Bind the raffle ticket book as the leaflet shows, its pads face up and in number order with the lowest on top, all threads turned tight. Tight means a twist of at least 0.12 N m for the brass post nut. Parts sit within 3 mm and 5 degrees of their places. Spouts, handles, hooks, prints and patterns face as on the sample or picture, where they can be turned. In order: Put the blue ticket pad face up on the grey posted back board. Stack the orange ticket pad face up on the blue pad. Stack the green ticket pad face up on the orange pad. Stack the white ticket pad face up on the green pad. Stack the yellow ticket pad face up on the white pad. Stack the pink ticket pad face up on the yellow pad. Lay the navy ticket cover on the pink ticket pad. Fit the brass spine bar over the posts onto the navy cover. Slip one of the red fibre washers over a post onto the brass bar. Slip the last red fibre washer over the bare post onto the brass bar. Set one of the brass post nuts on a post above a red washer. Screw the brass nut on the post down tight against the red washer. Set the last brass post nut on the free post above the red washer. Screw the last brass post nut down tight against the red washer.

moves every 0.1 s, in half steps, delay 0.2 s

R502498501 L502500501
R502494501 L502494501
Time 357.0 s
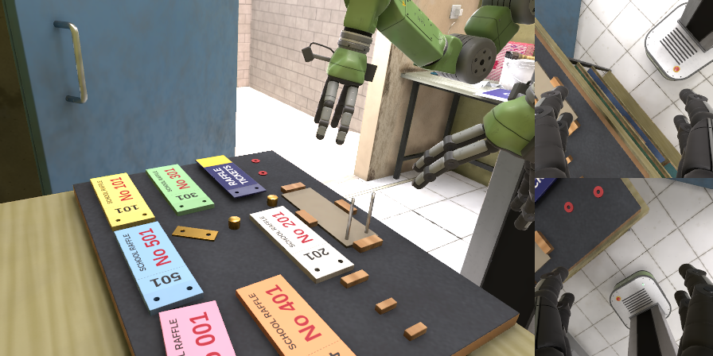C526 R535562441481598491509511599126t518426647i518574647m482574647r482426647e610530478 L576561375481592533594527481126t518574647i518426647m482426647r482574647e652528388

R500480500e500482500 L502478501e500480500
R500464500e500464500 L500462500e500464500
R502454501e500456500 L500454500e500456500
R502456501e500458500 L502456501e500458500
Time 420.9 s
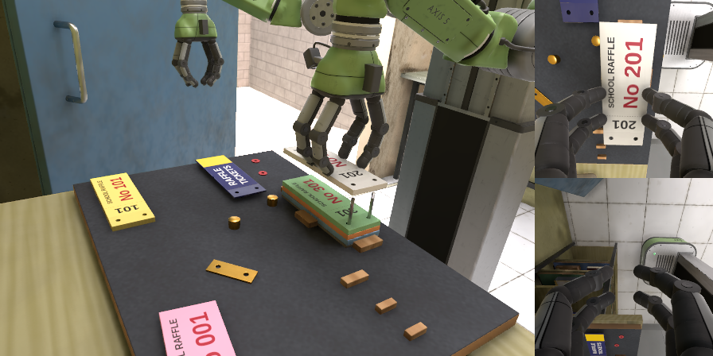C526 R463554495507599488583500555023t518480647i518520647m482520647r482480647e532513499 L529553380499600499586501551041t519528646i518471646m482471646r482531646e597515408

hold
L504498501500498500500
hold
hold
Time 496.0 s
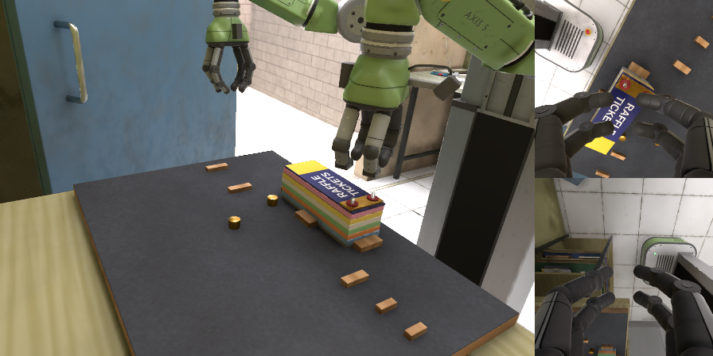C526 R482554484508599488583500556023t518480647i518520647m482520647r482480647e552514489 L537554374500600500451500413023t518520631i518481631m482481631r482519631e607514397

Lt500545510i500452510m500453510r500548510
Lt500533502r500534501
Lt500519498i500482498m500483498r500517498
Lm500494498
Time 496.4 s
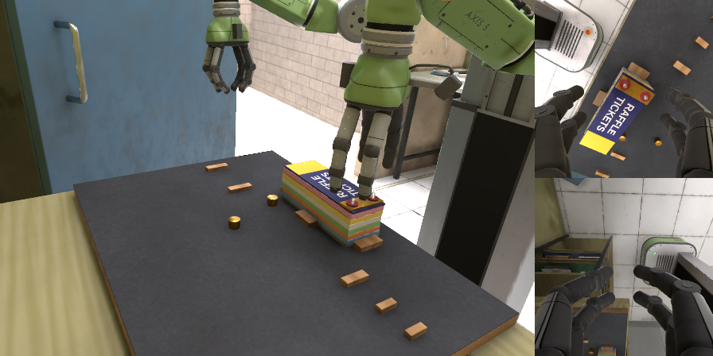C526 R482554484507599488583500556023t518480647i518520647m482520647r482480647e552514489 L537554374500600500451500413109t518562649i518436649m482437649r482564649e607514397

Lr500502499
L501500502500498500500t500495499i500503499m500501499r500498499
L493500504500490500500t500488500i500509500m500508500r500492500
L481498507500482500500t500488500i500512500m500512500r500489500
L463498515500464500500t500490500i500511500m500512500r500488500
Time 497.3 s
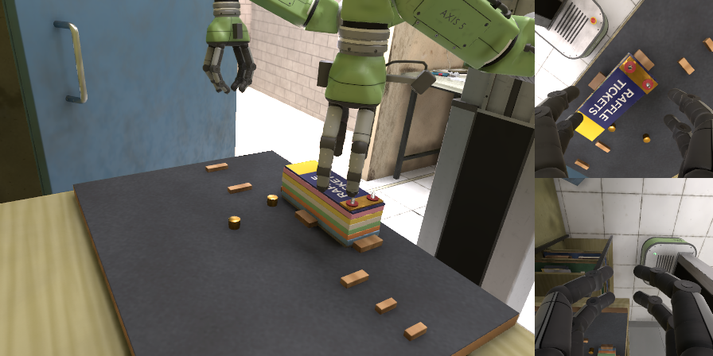C526 R482554484507599488583500556023t518480647i518520647m482520647r482480647e552514489 L529554377501600500476500403102t518559647i518440647m482441647r482559647e599515396

L432498530501426502500t500494500i500510500m500511500r500489500
L443500525501436502500t500492500i500510500m500511500r500489500
L454504522501452502500t500492500i500511500m500511500r500489500
L468508513501474504500t500491500i500511500m500512500r500488500
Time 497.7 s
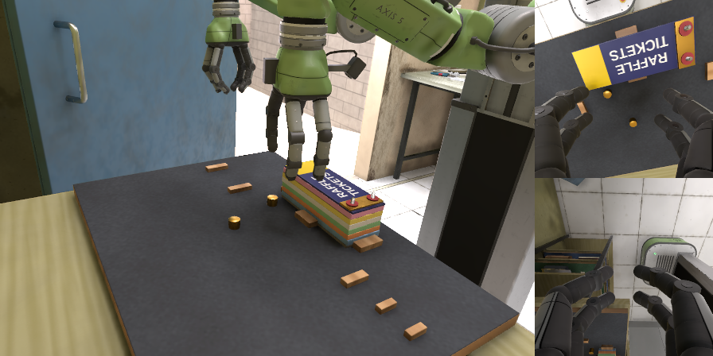C526 R482554484507599488583500556023t518480647i518520647m482520647r482480647e552514489 L512554384501600500531500405085t518553647i518452647m482454647r482547647e584513397

L483510507t500491500i500511500m500512500r500488500
L495506504501498502500t500492500i500512500m500512500r500488500
Lt500490500i500513500m500513500r500487500
Lt500488500i500513500m500507500r500493500
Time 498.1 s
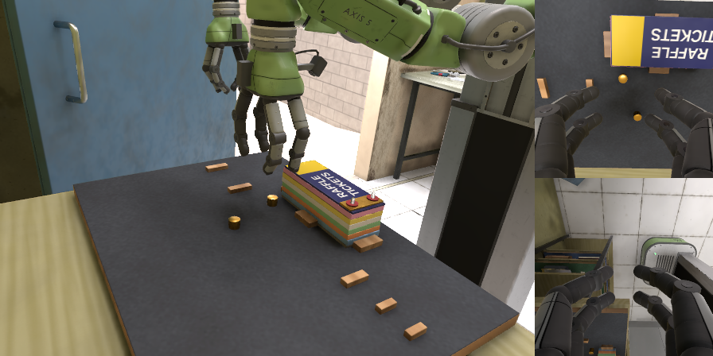C526 R482554484507599488583500556023t518480647i518520647m482520647r482480647e552514489 L504556388500600500552500414062t518542647i518464647m482467647r482534647e578513397

Lt500488499i500507499m500506499r500494499
Lt500487499i500506499m500504499r500496499
Lt500496499i500508498m500508498r500492498
L504500499t500499500i500502500m500502500r500498500
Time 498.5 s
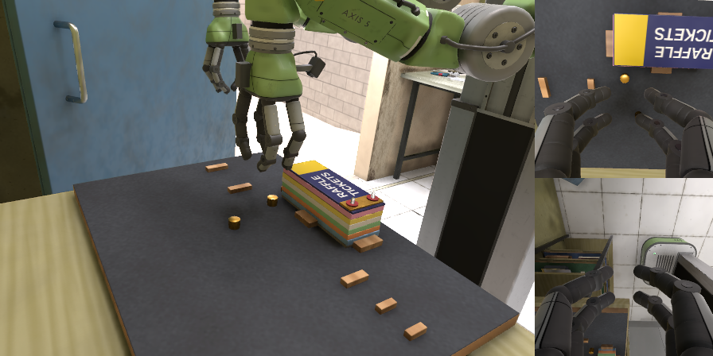C526 R482554484507599488583500556023t518480647i518520647m482520647r482480647e552514489 L503556388500600500552500415035t518529647i518478647m482477647r482523647e578513397

L504510499t500496500
L504520499t500488497i500515495m500514495r500486495
L504524499t500499500i500499500m500499500r500501500
L502524499t500499500i500501500m500501500r500499500
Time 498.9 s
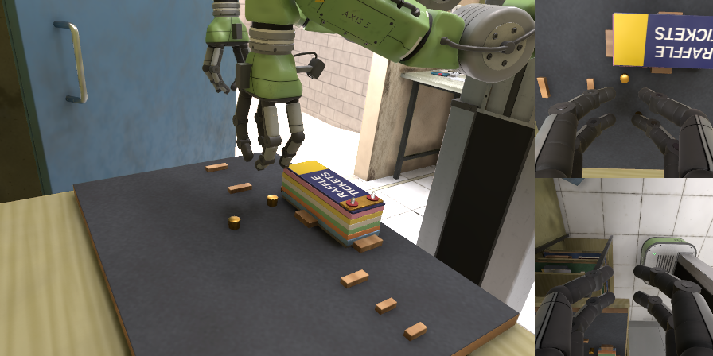C526 R482554484508599488583500556023t518480647i518520647m482520647r482480647e552514489 L503557388500600500552500415026t518524646i518482646m482482646r482518646e578514397

L502526499t500503502i500491503m500492503r500508503
L504524499i500495501
L504524499
L504524499
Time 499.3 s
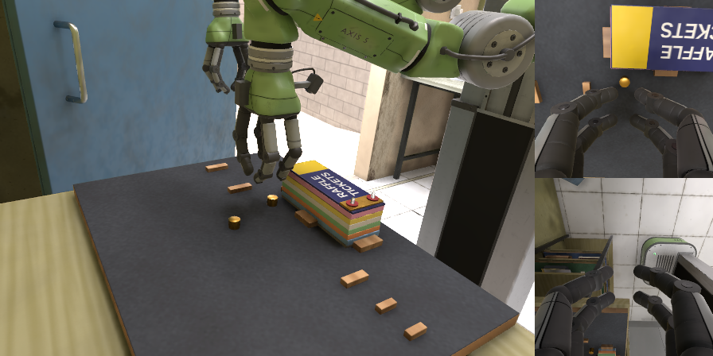C526 R482554484507599488583500556023t518480647i518520647m482520647r482480647e552514489 L503563388500600500552500415019t518519646i518484646m482484646r482516646e578516397

L502514499
hold
hold
hold
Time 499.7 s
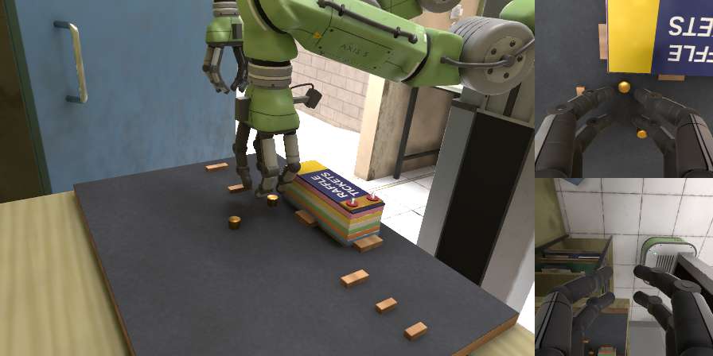C526 R482554484507599488583500556023t518480647i518520647m482520647r482480647e552514489 L503568388500600500552500415022t518519647i518481646m482481647r482519647e579518398

L504506499
L504514499498500501500
L504522499
L504524499
L504522499
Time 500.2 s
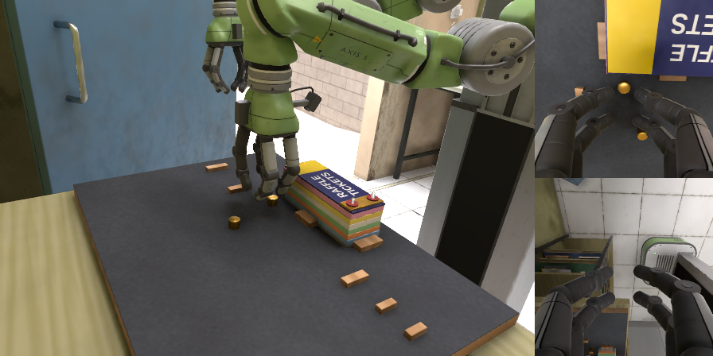C526 R482554484508599488583500556023t518480647i518520647m482520647r482480647e552514489 L503570388500600500552500415022t518519647i518481646m482481647r482519647e579518398

L502516499
L502508499
hold
hold
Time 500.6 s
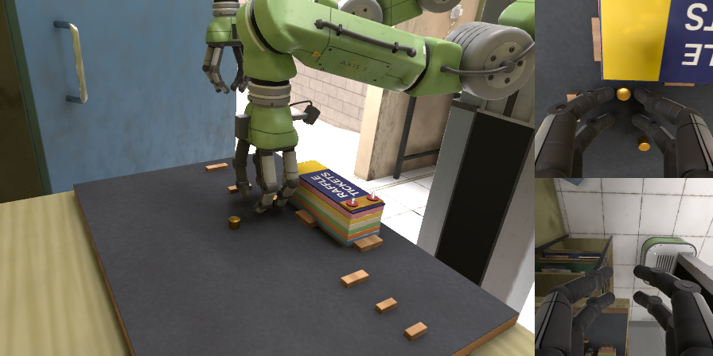C526 R482554484508599488583500556023t518480647i518520647m482520647r482480647e552514489 L503575388500600500552499415022t518519647i518481646m482481647r482519647e580520398

Lt500497500i500502500m500503500r500497500
L504500499t500495500i500504500m500505500r500495500
Lt500495500m500505500r500495500
Lt500495500i500504500m500505500r500495500
Lt500495500i500504500m500505500r500495500
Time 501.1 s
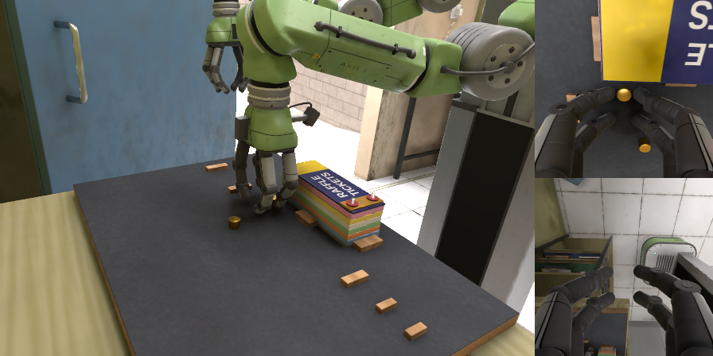C526 R482554484508599488583500556023t518480647i518520647m482520647r482480647e552514489 L503575388500600500552500415019t518517647i518482646m482483647r482517647e580520398

Lt500499500i500499500m500505500r500495500
Lt500501500m500505500r500494500
Lm500506500r500494500
Li500501500m500506500r500494500
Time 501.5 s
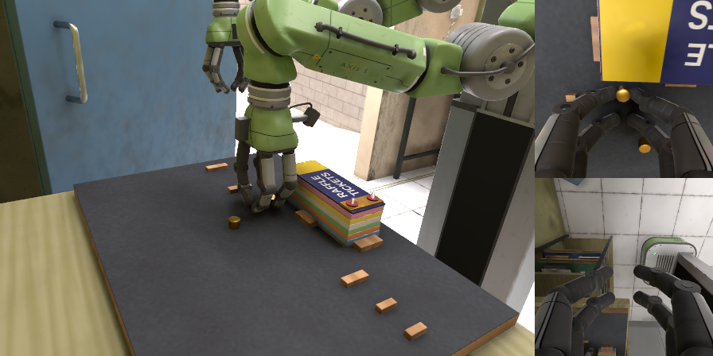C526 R482554484508599488583500556023t518480647i518520647m482520647r482480647e552514489 L504575388500600500552500415013t518514647i518484647m482489647r482512647e580520398

Lt500496499i500504499m500503499r500497499
Lt500492497i500509497m500507496r500493496
Lt500489496i500514495m500512493r500488493
L502498499t500490496i500515494m500512493r500487493
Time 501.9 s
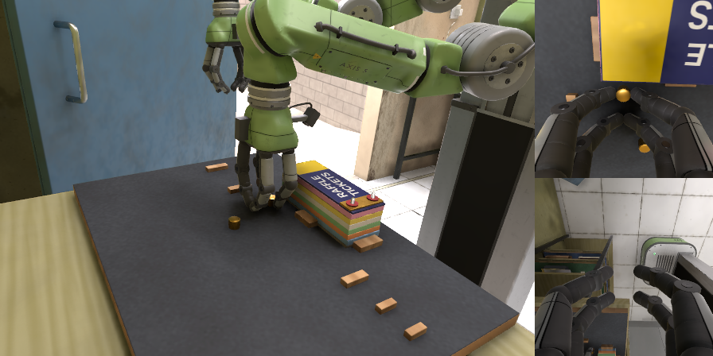C526 R482554484508599488583500556023t518480647i518520647m482520647r482480647e552514489 L504575388500600500552500415015t518514647i518484647m482493647r482507647e580520398

Lm500512494r500488494
hold
hold
R507492494 L504486499
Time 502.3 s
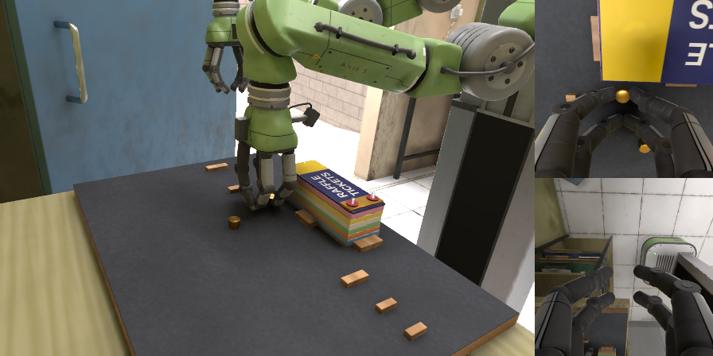C526 R482554484508599488583500556023t518480647i518520647m482520647r482480647e552514489 L503575388500600500552500415010t518512646i518485646m482494645r482506646e580520398

R510486485 L504470499
R519486463497500497500 L502446499
R529488442493500496500 L506428498
R538494422490500495500 L512420492500492500500
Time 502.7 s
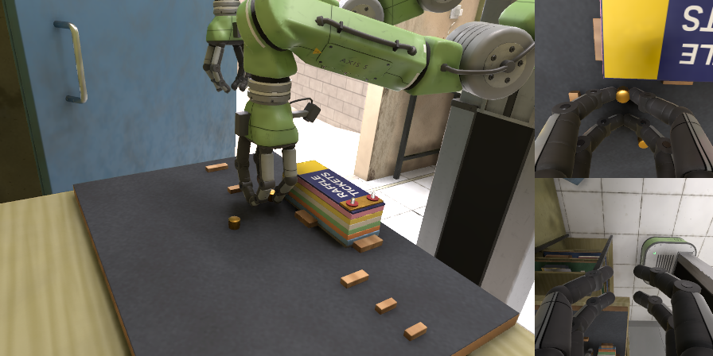C526 R483553483508599489583500556023t518480647i518520647m482520647r482480647e552513489 L503572388500600500552500415010t518512646i518485646m482494645r482506646e580519398

R543498411490500493500 L523426485500478500500
R545498404490500493500 L533452478502452499500
R545498404490500493500 L540480474502428499500
R545500404490500493500 L547494468499416498500
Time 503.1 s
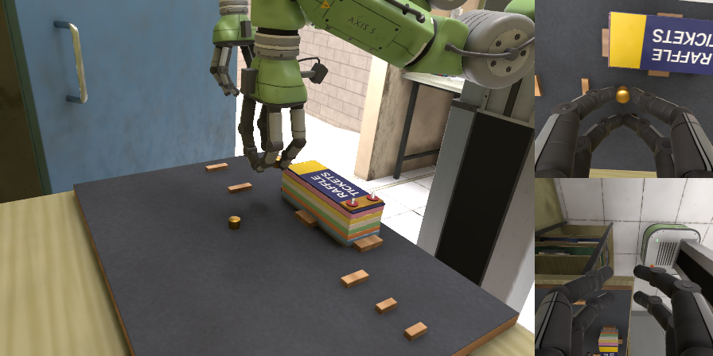C526 R490552467512598483583500556023t518480647i518520647m482520647r482480647e556512486 L506556386499600499558500419010t518512646i518485646m482494645r482506646e580515397

R543498404488500493500 L551498467499414498500
R543498404488500493500 L552500464500414500500
R546498406487500491500 L553500466500416500500
R546498406487500491500 L551500467501416498500
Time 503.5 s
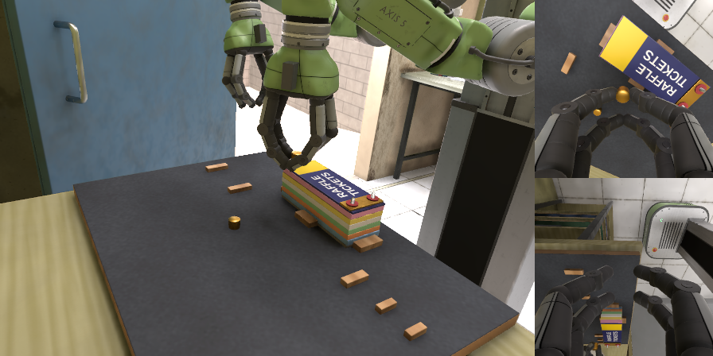C526 R499552446516596476583500556023t518480647i518520647m482520647r482480647e559515483 L515554380500600500593500464010t518512646i518485646m482494645r482506646e586518395

R546498406488500493500 L550500465501414498500
R543498404490500493500 L552500464500414500500
R543500404490500493500 L551498467500416500500
R544498406488500493500 L545500470499418498500
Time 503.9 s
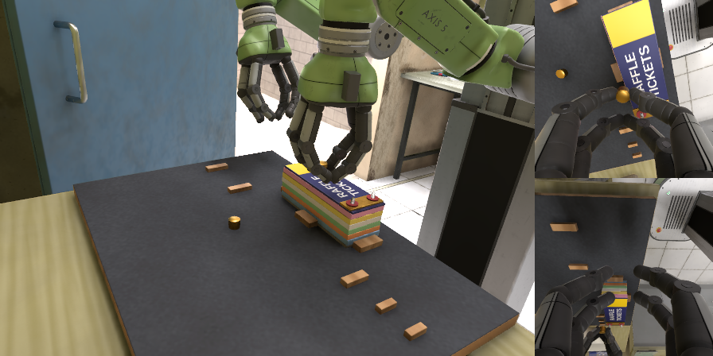C526 R508552425522592468583500556023t518480647i518520647m482520647r482480647e558521478 L525554372500600500596500527010t518512646i518485646m482494645r482506646e594519393

R542498409488500493500 L538502474499424498500
R535504419488500493500 L527508484500452500500
R527510436490502495500 L516512491
R518514461 L510510497499498498500
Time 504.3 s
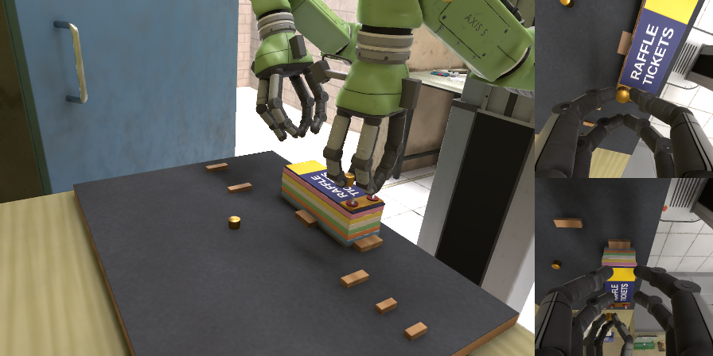C526 R517552404527588462583499556023t518480647i518520647m482520647r482480647e556527471 L535554365500600500563500577010t518512646i518485646m482494645r482506646e601519392

R508518483
R503516495e511470509 Le509474504
R501514502498500501500
R501510504e509470510 Le509476504
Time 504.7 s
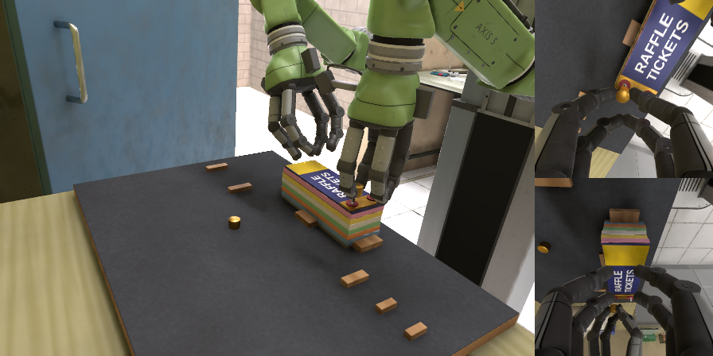C526 R521555394529586458583499556023t518480647i518520647m482520647r482480647e557529468 L537556364501600500557500582010t518512646i518485646m482494645r482506646e603521392

R501512502e504486505 Le509476504
R501512502e501502502 Le509476504
R501514502
Rt500499500
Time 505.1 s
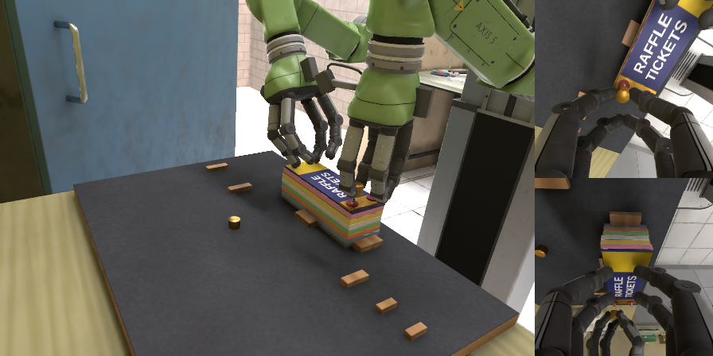C526 R521558394529586458583500556023t518480647i518520647m482520647r482480647e559523470 L537556364501600500557500582010t518512646i518485646m482494645r482506646e603521392

hold
hold
hold
Ri500500501
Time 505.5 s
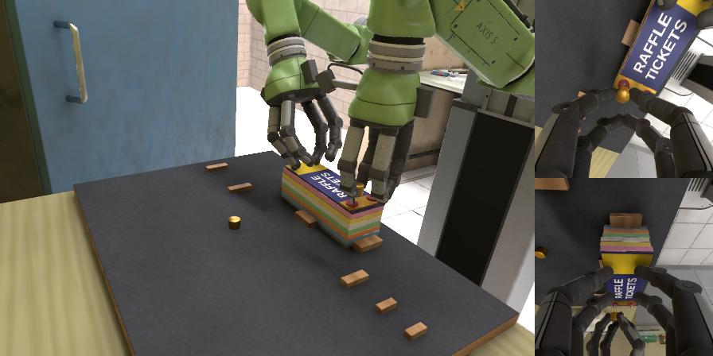C526 R521559394529586458583500556023t518481646i518520646m482520647r482480647e559524470 L537556364501600500557500582010t518512646i518485646m482494645r482506646e603521392

hold
Rt500498501 L498500501
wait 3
Rt501498501 L501502502
Ri500500502 L501506502
L501506502
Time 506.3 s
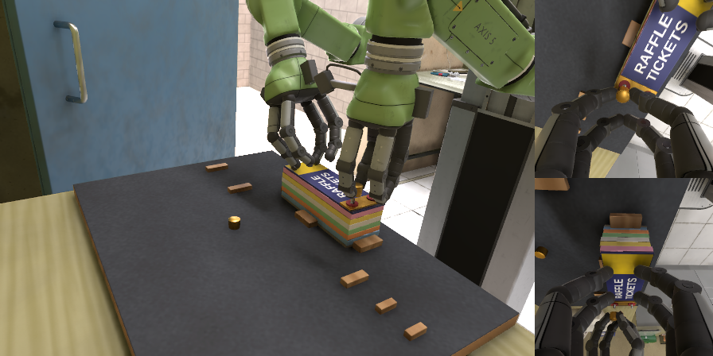C526 R521559394529586458583500556023t518481646i518520646m482520647r482480647e559524470 L537556364501600500557500582010t518512646i518485646m482494645r482506646e602521392

Ri500501502 L499506502501500502500
L499508502
L500508500
L502504499
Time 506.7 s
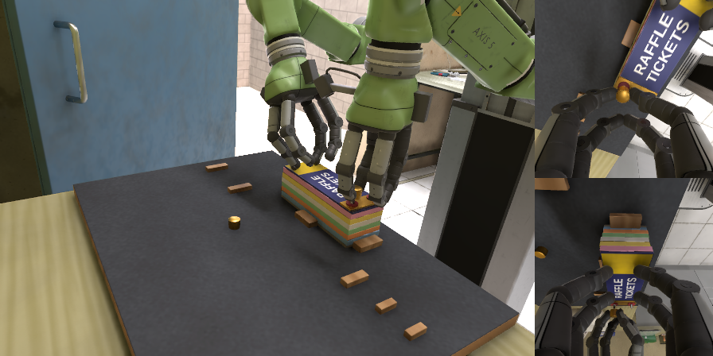C526 R521559394529586458583500556023t519480647i518519647m482520647r482480647e559524470 L537558364500600500557500582010t518512646i518485646m482494645r482506646e602522392

Ri500502501 L502502499
hold
Rt500498500
hold
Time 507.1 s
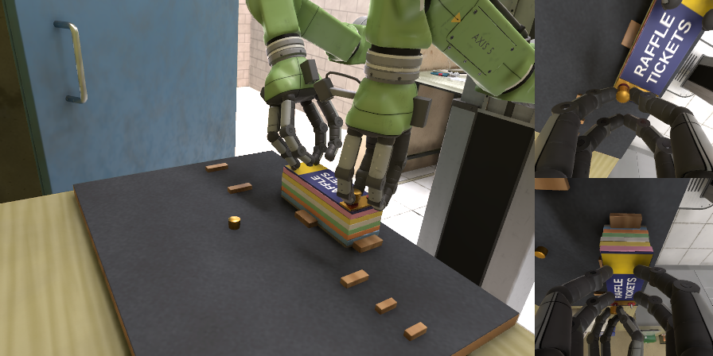C526 R521559394529586458583500556023t519480647i518519647m482520647r482480647e558524470 L537559364500600500557500582010t518512646i518485646m482494645r482506646e603523393

L499500498500510500500
L498500494500524500500
Ri500503501 L496498493500536500500
L494498493498548501500
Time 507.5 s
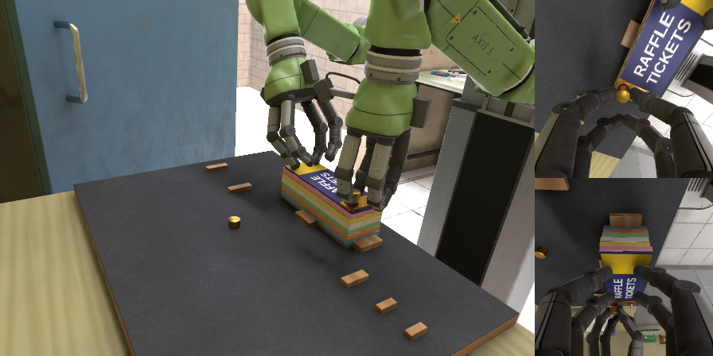C526 R521559394529586458583500556023t518480646i518519646m482520647r482480647e558524470 L537559364500600500560500580010t518512646i518486646m482494645r482506646e603523392

L491500492498568501500
Rt500499501 L490500493500586500500
L486500494500592500500
Ri500504502 L484498496500592500500
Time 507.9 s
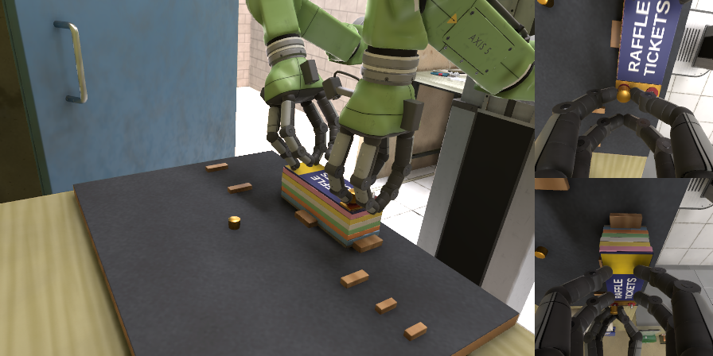C526 R521559394529586458583500556023t518480646i518519646m482520647r482480647e558524470 L535559363500600500585500553010t519513647i518486646m482494645r482506646e602522392

L485498500498594501500t500490496i500512496
L486498502498594501500
L487498504500592500500
L488500508500592500500
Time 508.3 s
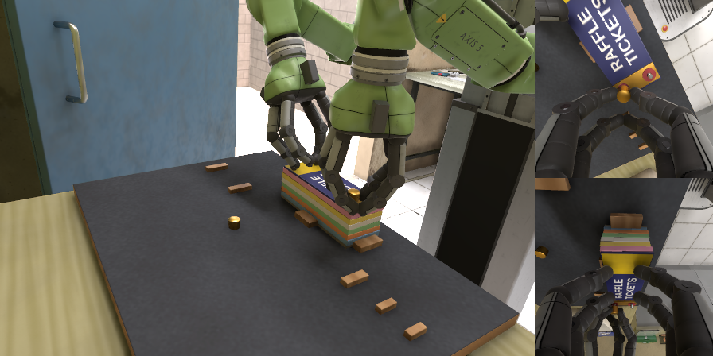C526 R521559394528586457583500556023t518480647i518520646m482520647r482480647e559524470 L532559362500600500599500486010t519512647i518486646m482494645r482506646e600518391

L488500510501594502500
L489500512501594502500
Rt500498501i500504502 L491498513500592500500
L494498516500594500500
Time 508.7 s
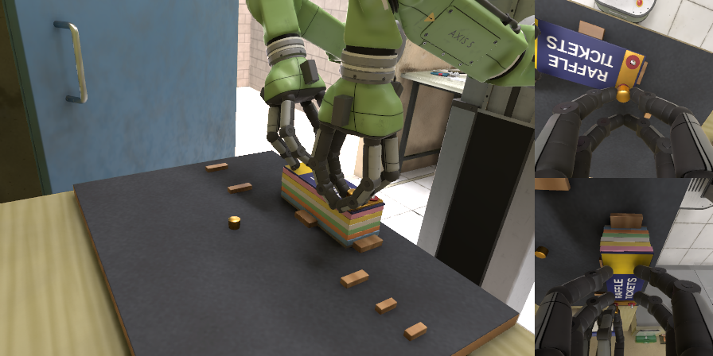C526 R521559394528586458583500556023t518480647i518520646m482520647r482480647e559524470 L529559364500600500567500426010t519512647i518486646m482494645r482506646e599516391

L496500516500594500500
L501500516500594500500
L503500516500592500500
L504498515500592500500
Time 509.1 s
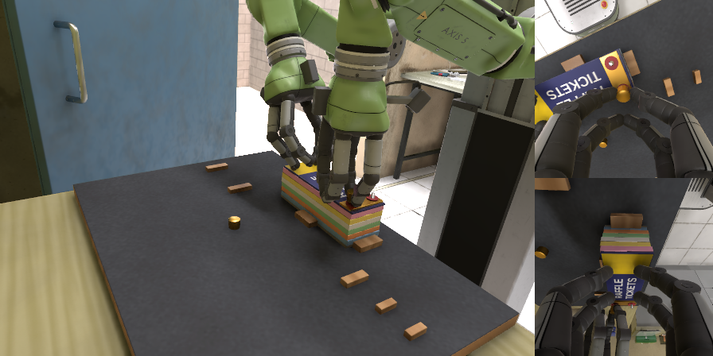C526 R521559394528586458583500556023t518480647i518520646m482520647r482480647e559524470 L528559366500600500504500400010t519512647i518486646m482494645r482506646e599513392

L508498514500594500500
L510498514500594500500
Ri500505502 L512498513500594500500
L514498511500590500500t500493497i500510496m500509496r500491496
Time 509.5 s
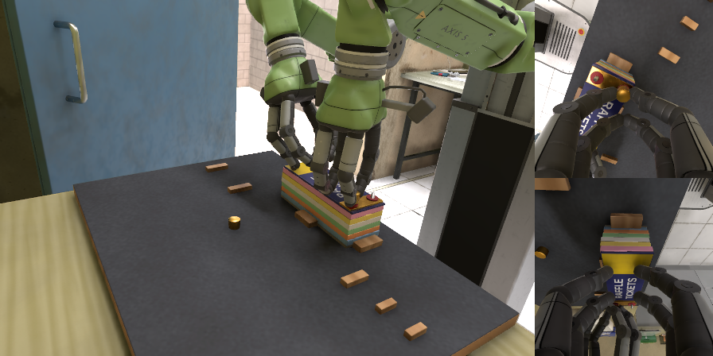C526 R521559394529586458583500556023t518480647i518520647m482520647r482480647e559524470 L529559369500600500439500421010t519512647i518486646m482494645r482506646e601510394

L512498507500576500500t500497499i500503499m500503499r500497499
L509498504500556500500t500501500i500499500m500499500r500501500
Rt501497501 L505498503500530500500t500501500i500498500m500499500r500501500
L502500501500510500500t500502500i500498500m500498500r500502500
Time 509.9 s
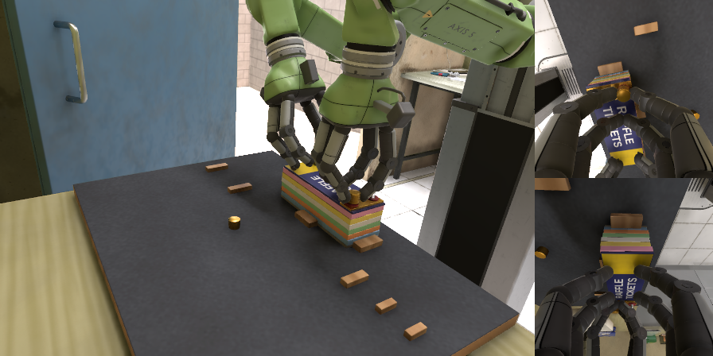C526 R521559394529586458583500556023t518480647i518520647m482520647r482480647e558524470 L531559371500600500403500474011t519513647i518486647m482494646r482506646e604508395

Lt500502500i500498500m500498500r500502500
Lt500504500i500496500m500494500r500506500
Rt500497500 Li500498500m500492500r500508500
Lt500501500i500500499r500508501
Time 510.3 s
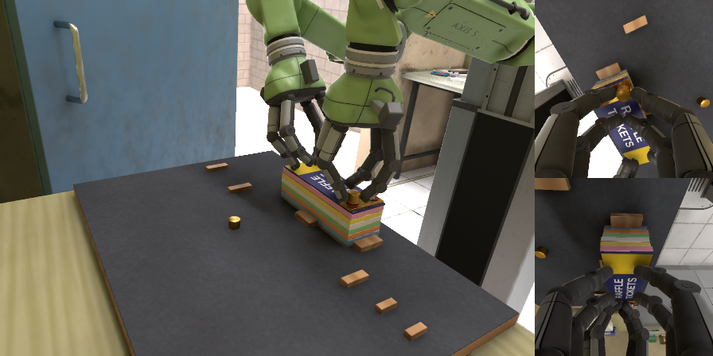C526 R521559394528586458583500556023t519480647i518520647m482520647r482480647e559524470 L532559371500600500401500488016t519515647i518483647m482492646r482508646e604507395

Li500502500m500495501
hold
L501500502500498500500r500501500
L501500502500496500500m500499500
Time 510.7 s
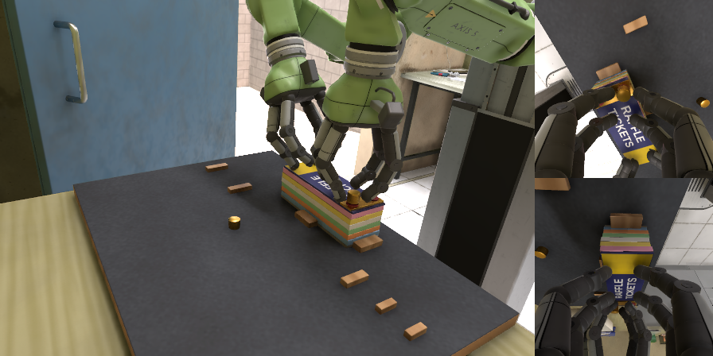C526 R521559394529586458583500556025t518479646i518520646m482520647r482480647e558524470 L532559371500600500401500488020t519518647i518482646m482485646r482516647e604508395

Rt500499501i500506502 L500498500500492500500
L498498501500478500500
Rt500500501 L494500500500456500500
L491500496500430500500
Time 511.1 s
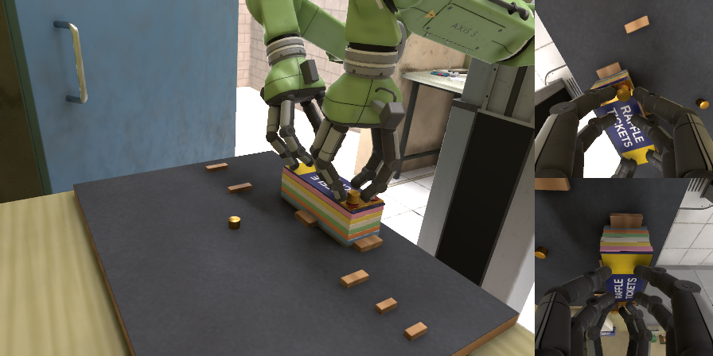C526 R521559394529586458583500556025t518479646i518520646m482520647r482480647e558524470 L532559371500600500401500484018t519517647i518483647m482483647r482517647e604508395

L487498491500406500500
L488500489500390500500
L490500486500386500500
L494500485500384500500
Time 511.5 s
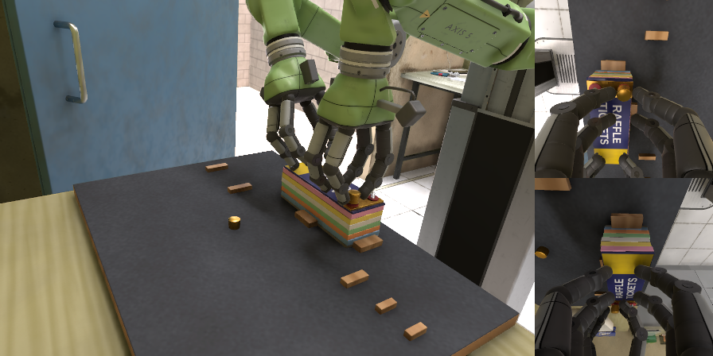C526 R521559394528586457583500556025t518480647i518520647m482520647r482480647e558524470 L530559370500600500420500439018t519517647i518483647m482483647r482517647e602510395

L497498482500384500500
L501498481500384500500
Rt501500500 L503498482500384500500
Ri500505502 L508500485500384500500
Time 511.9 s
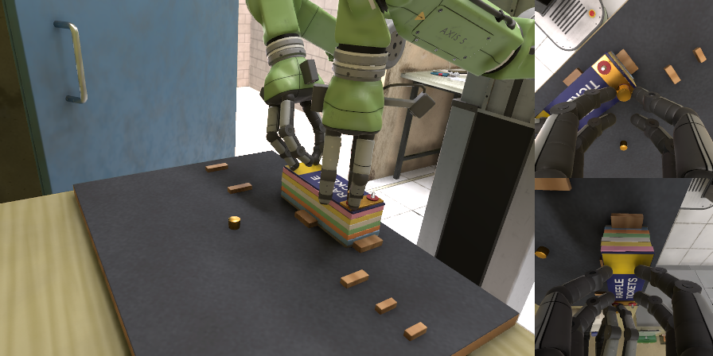C526 R521559394528586457583500556025t518480647i518520647m482520647r482480647e559524470 L528559367500600500494500400018t519517647i518483647m482483647r482517647e599514393

L513500486500384500500
L515500487500386500500
L516500491500386500500
L518500497500384500500t500494500i500505500m500505500r500495500
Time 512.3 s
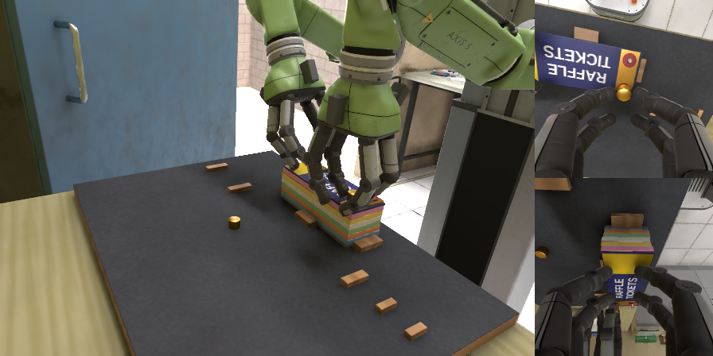C526 R521559394528586458583500556025t519480647i518520647m482520647r482480647e559524470 L530559363500600500572500431018t519517647i518483647m482483647r482517647e598518391

L519498501500384500500
Ri500504502 L520498503500386500500t500494500i500506500m500505500r500495500
L517500508502386499500t500500499i500501500m500505500r500494500
Rt500501500 L514500511502396499500i500501499m500505500r500495500
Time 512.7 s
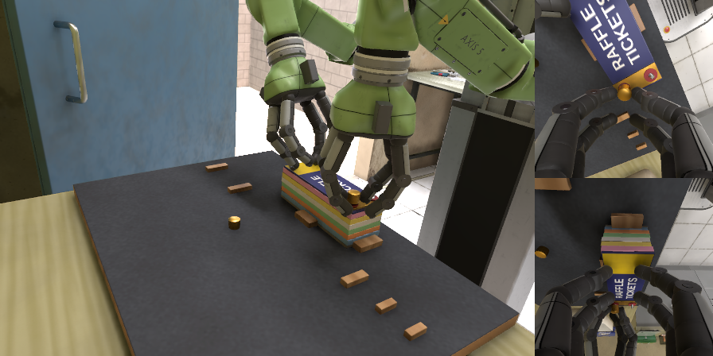C526 R521559394528586458583500556025t519480647i518520647m482520647r482480647e559524470 L533559362500600500599500510013t519515648i518485647m482486647r482514647e600522391

L509500510499416498500m500505500r500494500
L506500507499446498500m500505500r500494500
Lt500497499i500503499m500502499r500498499
Rt500501499 L502500501500498500500t500493497i500509497m500507496r500493496
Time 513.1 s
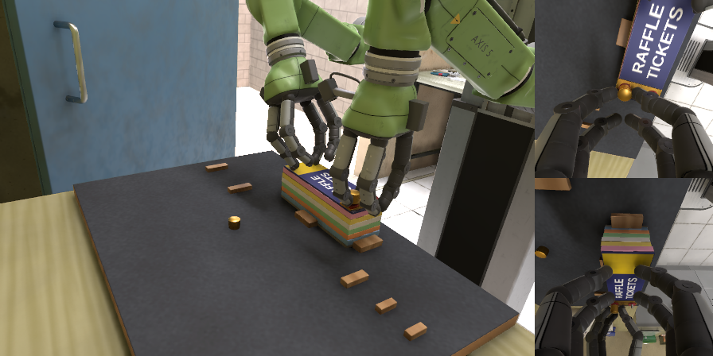C526 R521559394528586458583500556024t519480647i518520647m482520647r482480647e558524470 L536559364500600500566500575014t519516647i518486647m482491647r482508647e602525392

L500500500500508500500t500489496i500515494m500513493r500488493
L498500499500522500500t500487495i500518492m500515492r500485492
L496498495500544500500
Rt500499501 L492498494500570500500i500517493
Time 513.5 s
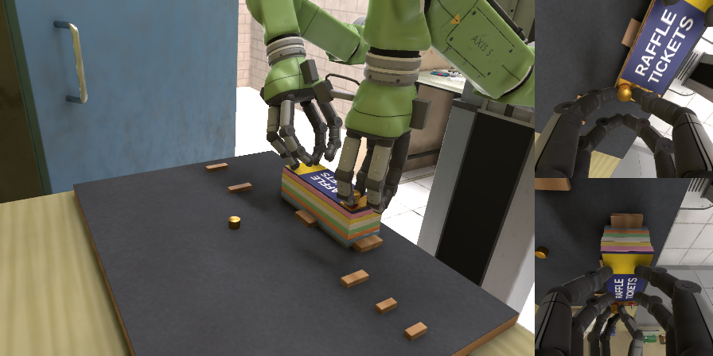C526 R521559394529586458583500556023t519480646i518520647m482520647r482480647e558524470 L537559364500600500560500580012t519515646i518487647m482494646r482505646e602524392

L488500493500596500500
L484498494501610502500
L482498497501614502500
L484498501500616500500
